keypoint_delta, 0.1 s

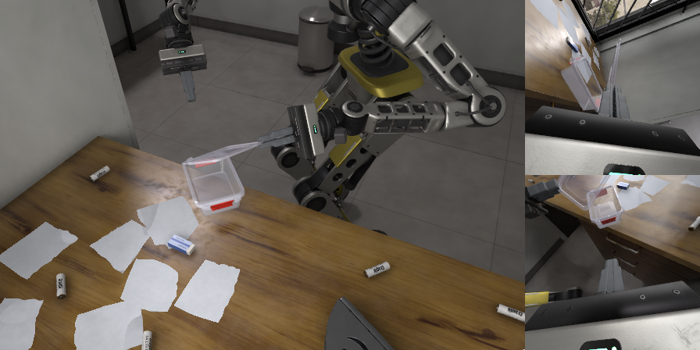R -193 541 900, 20 64 -74, -96 0 -26, 0. L -11 525 688, -93 0 -37, -20 -84 50, 2. Camera 1007, -2 67 74, 100 3 0

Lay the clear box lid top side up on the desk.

R500500500 L521510483506500488502495497
